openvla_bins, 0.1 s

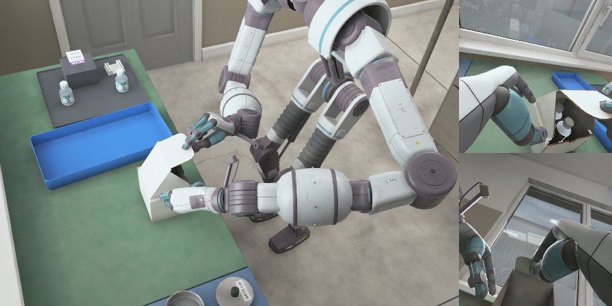R -118 -17 1399, -74 61 -27, -21 -59 -78, 0, tips 22 53 152, 24 71 154, 9 56 78. L -146 112 1377, -34 -4 94, 92 -24 32, 37, tips 21 -18 153, 21 -98 155, 9 -54 93. Base. Camera 1234, 5 -68 -73

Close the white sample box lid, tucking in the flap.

128 128 128 128 128 128 1 128 128 128 128 128 128 128 128 128 128 128 128 129 128 128 80 128 128 128 128 128 128 128 128 128 128 128 128
